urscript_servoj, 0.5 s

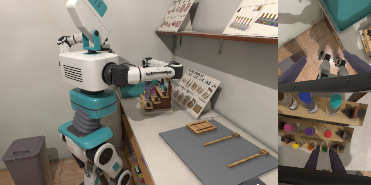R joints 88 32 -89 102 -92 90 -67, 444 -110 915, 0 1 -100, -68 -73 -1, 31. L joints 129 60 -98 116 -61 105 -91, 351 266 1116, 0 0 -100, 51 -86 0, 128. Torso joints 358. Base. Camera -528 -824 1407, 72 59 -36, 63 -78 -1
servoj([1.5303, 0.5535, -1.5481, 1.7826, -1.6026, 1.5732, -1.1652]) # right
rq_move(192) # right
servoj([2.2539, 1.0534, -1.7052, 2.0225, -1.0607, 1.8314, -1.5959]) # left
rq_move(0) # left
set_torso([0.358])
set_base([0.000, 0.000, 0.0000])

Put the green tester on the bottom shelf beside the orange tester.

servoj([1.6044, 0.5329, -1.4915, 1.8081, -1.5181, 1.6519, -1.1151]) # right
rq_move(196) # right
set_base([0.000, 0.000, 0.0001])
